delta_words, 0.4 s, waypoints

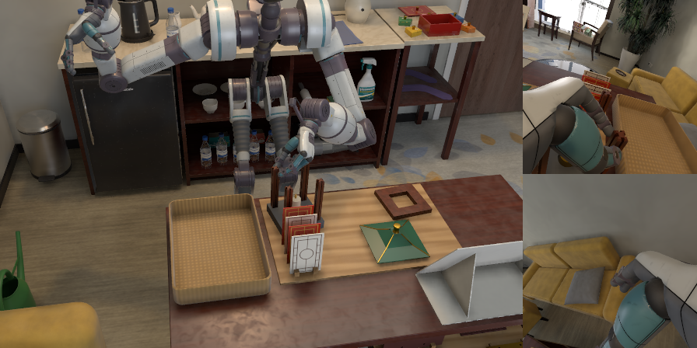R -557 758 1610, 45 58 -68, -89 29 -34, 119, tips 21 -14 152, 30 130 154, 6 130 155. L 76 1041 1385, -71 63 -33, -42 0 91, 9, tips 22 -38 153, 24 -78 155, 9 -56 78. Base. Camera 2015, 1 61 79, 100 -1 0

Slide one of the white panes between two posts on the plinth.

R right 0t500500500 L right 11 up 56 near 34 cw 1 tipright 1 open 8t500505500i499494500m499499509 B500500500
